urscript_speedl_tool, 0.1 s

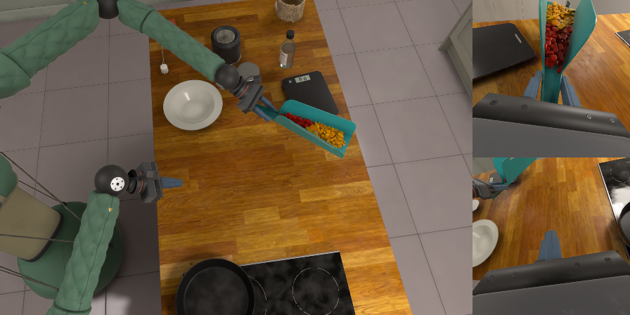R -199 1045 403, 74 64 21, 27 0 -96, 0. L 101 1160 718, 74 54 -39, -46 -2 -89, 37. Camera 1240, -2 91 42, 100 2 0

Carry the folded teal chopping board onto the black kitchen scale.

speedl(in_tool([0.000, 0.000, 0.000, 0.00, 0.00, 0.00]), a=5) # right
rq_move(255) # right
speedl(in_tool([-0.014, -0.088, -0.006, 0.56, 0.00, -0.35]), a=5) # left
rq_move(190) # left
